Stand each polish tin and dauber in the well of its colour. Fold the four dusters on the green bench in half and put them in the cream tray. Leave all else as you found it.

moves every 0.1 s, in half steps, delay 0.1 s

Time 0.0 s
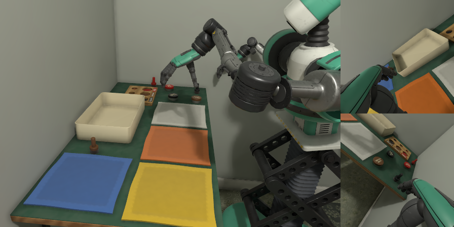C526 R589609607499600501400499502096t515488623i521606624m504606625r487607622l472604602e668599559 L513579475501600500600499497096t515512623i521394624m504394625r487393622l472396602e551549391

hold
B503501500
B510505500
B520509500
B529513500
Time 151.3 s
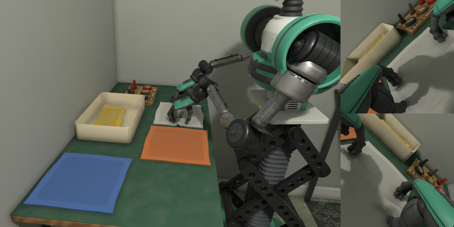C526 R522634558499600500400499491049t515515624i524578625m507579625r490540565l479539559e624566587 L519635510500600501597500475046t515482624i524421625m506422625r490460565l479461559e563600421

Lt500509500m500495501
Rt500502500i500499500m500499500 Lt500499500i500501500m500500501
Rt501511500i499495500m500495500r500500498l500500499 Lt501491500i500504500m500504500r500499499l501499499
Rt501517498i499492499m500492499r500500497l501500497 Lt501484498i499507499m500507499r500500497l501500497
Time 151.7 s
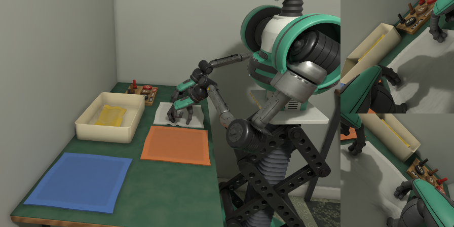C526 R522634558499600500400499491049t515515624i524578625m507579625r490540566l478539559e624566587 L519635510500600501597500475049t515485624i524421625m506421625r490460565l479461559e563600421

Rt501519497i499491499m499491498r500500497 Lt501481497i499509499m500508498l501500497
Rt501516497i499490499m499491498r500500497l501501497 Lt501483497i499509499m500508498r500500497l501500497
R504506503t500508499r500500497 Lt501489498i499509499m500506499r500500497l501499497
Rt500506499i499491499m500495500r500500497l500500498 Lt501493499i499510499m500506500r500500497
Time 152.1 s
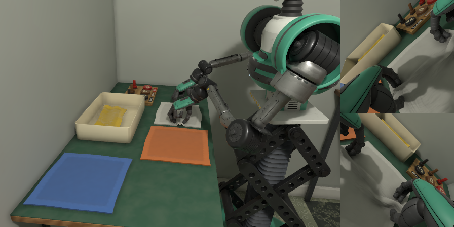C526 R521634558499600500400499491023t516533622i524573625m506569623r490540561l479540555e624566587 L518635510500600501597501475025t516467622i524425625m506430623r490460562l479461555e563600421

Rt500501500r500500497l500500498 Li499510499r500500497l500500498
R504508501t500504499i499490498m500496500l500500498 Lt500495499i499510499m500505500r500499497l500500498
Rt500502500i499491499r500501497l500501498 L502508498i499510499l500500498
Rt500505499i499489498m500496499l500501498 Lt500495499i499510498m499504499r500499498l500499498
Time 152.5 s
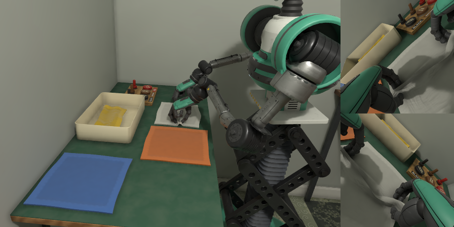C526 R521634558499600500400499491017t516536621i523571625m506564623r491540558l479540553e624566587 L518635511499600501597501475015t516462621i524429625m506435623r490460558l479460553e563600421

R506506503t500506499i499489498m500496499 Lt500495499i499511498m499504499
Rt500506499i499488498m500496500r499501499l500501499 L505510497m500504499r499499499l500499499
Rm500497500 Lt500496499i499511498l500499499
R506508503t500504499i499489498m500497500r499502499 L507508497t500496499m500503499r500498499
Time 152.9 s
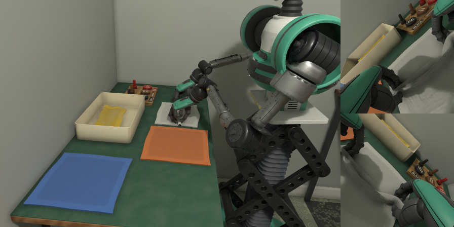C526 R521634558499600500400499491008t516541621i524567625m506561623r490541557l478541551e624566587 L518635511499600501597501475010t516459621i524431625m506438623r490459557l478459551e563600421

Rt500505499i499489498m500496499 Li499511498m500503500
Rm500496499 Lt500496499m500504500
Rt500506498i499489497m500495499 Li499511498m500504499
R508508501i498488497 Lt500495499m500505499
Li498511497
Rt501507497m500495498 Lt500494498i498511497
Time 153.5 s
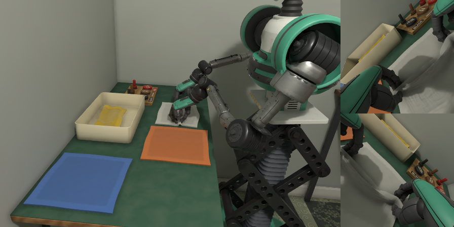C526 R521634558499600500400499491005t516542621i524564626m506559624r490543556l478541551e624566587 L518635511499600501597501475007t516458621i524434625m507439624r490457556l478459551e563600421

Li498512497m499506498
R508506503
Rt500506498
R506508503 Lt501493498
R506508503t500507498i499490497m500494498
hold
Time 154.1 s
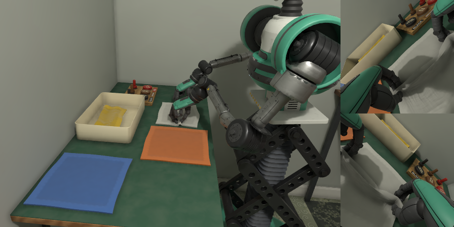C526 R521634558499600500400499491004t516542621i523562625m506559624r490543556l478541551e624566587 L518635511499600501597501475006t516458622i524435625m506439624r490457556l478459551e563600421

Lm500506498
Ri498490497 Lt501493497i499509498
Rt500508497
hold
R506506503 L505506497t501492497i499509497m500507498
R506502503 L504502499
R506492501 L502494498
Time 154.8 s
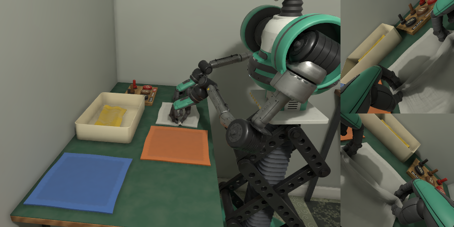C526 R521634558499600500400499491004t517542622i524562625m507559624r490543556l478541551e624566587 L519635510499600501597501475005t516458622i524438625m506439624r490457556l478459551e563600421

R504480501 L502482500
R500470498m499494498 L502470500i499508498
R496462499i499492498 L500462502
R496460497 L496460501t501491497
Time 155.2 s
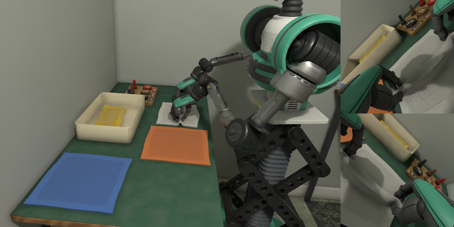C526 R522630558500600500400500491003t516542622i523560625m506559624r490543556l478541551e625565588 L519631511500600500597500475005t516459622i524439625m507440625r490457556l478459551e562599422

R496458499m500494498 L495458503
R496458499i499492497m500493497 L496458501t501490496i498508497m499507497
R494458499t500510496 L496458501
R492458499i499492497 L494458501
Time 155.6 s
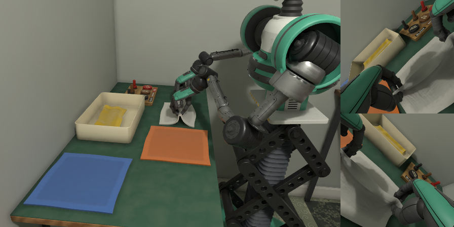C526 R521621557500600500400500491003t516541622i523559625m507558625r490543556l478541551e625563588 L518622511500600500597500475004t516459622i523440625m506440625r490457556l478459551e560598424

R490460499 L492460501
R490460497 L490460499i499508498e475486506
R488460496 L490460499e464478501
R486460498 L488460496e464476499
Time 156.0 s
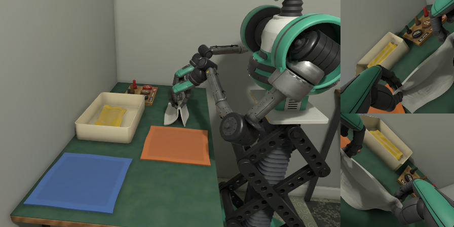C526 R520613557500600500400500491003t516541622i524559625m507558625r490543556l478541551e622562590 L516614511500600500597500475004t516459622i523440625m506440625r490457556l478459551e556595425

R484462496 L484462496e468476499
R482462495 L482462495e464474497
R483464493 L482462495e466474497
R483464493 L482464495e476480500
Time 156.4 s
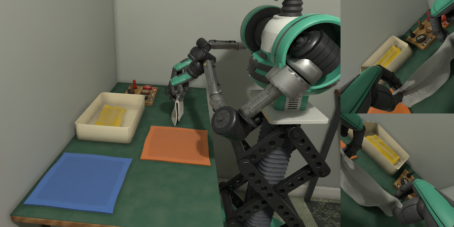C526 R516606556500600500400500491003t516541622i524559625m507558625r490543556l478541551e618560592 L513606510500600500597500475004t516460622i523440625m506441625r490457556l478459551e549590425

R484468496 L484470496e485486504
R488476496 L488476496
R492484497 L492482497
R496492497
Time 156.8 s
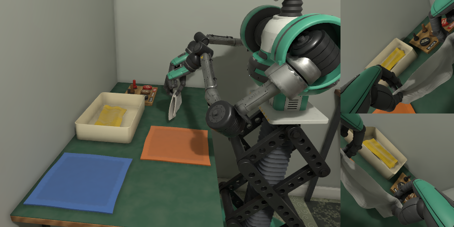C526 R513600555500600500400500491003t516541622i524559625m507558625r490543556l478541551e614558594 L510601509500600500597500475004t516460622i523440625m506441625r490457556l478459551e546588426

R498496500
L500498500
hold
hold
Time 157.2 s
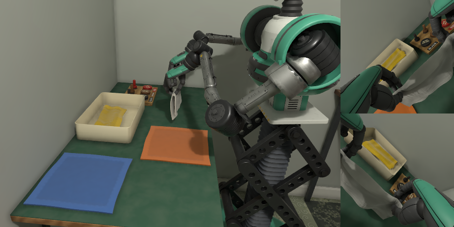C526 R513599555500600500400500491003t516541622i524559625m507558625r490543556l478541551e613558594 L510600509500600500597500475004t516460622i523440625m506441625r490457556l478459551e546587426

hold
hold
hold
hold
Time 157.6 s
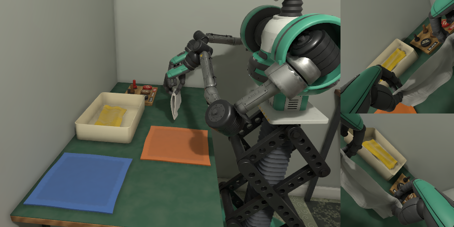C526 R513599555500600500400500491003t516541622i524559625m507558625r490543556l478541551e613558594 L510600509500600500597500475004t516460622i523440625m506441625r490457556l478459551e546587426

hold
hold
hold
hold
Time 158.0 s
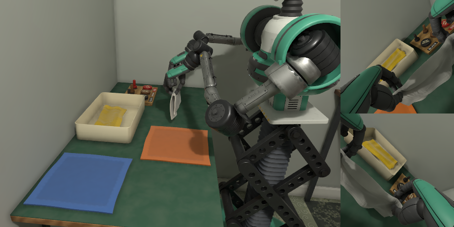C526 R513599555500600500400500491003t516541622i524559625m507558625r490543556l478541551e613558594 L510600509500600500597500475004t516460622i523440625m506441625r490457556l478459551e546587426

hold
hold
hold
hold
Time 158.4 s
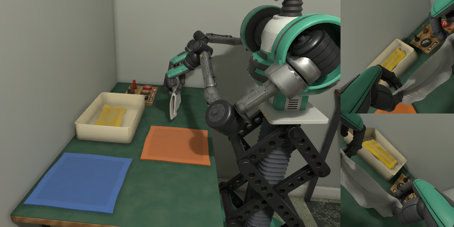C526 R513599555500600500400500491003t516541622i524559625m507558625r490543556l478541551e613558594 L510600509500600500597500475004t516460622i523440625m506441625r490457556l478459551e546587426

hold
hold
hold
hold
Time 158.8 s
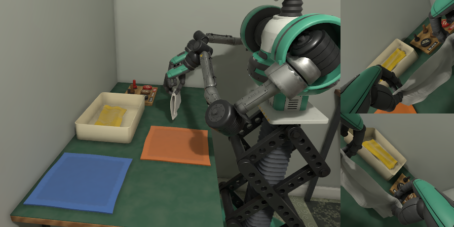C526 R513599555500600500400500491003t516541622i524559625m507558625r490543556l478541551e613558594 L510600509500600500597500475004t516460622i523440625m506441625r490457556l478459551e546587426

hold
hold
Re501514494
Re502534486
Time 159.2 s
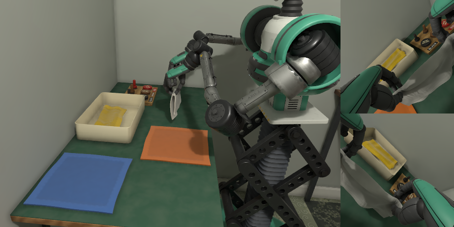C526 R513599555500600500400500491003t516541622i524559625m507558625r490543556l478541551e614559594 L510600509500600500597500475004t516460622i523440625m506441625r490457556l478459551e546587426

Re501548480
R500500498e500554476
R499500496e497548477 L500500498
R495498493e494526489 L497498495
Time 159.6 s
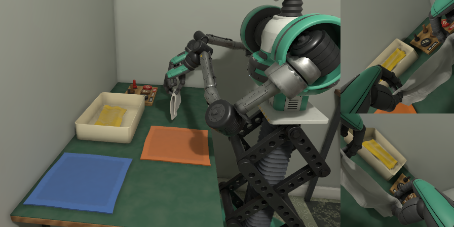C526 R513599555500600500400500491003t516541622i524559625m507558625r490543556l478541551e613569589 L510600509500600500597500475004t516460622i523440625m506441625r490457556l478459551e546587426

R493498491 L493500491
R486498486 L486498484
R481498479 L481498479
R476496474 L476498474
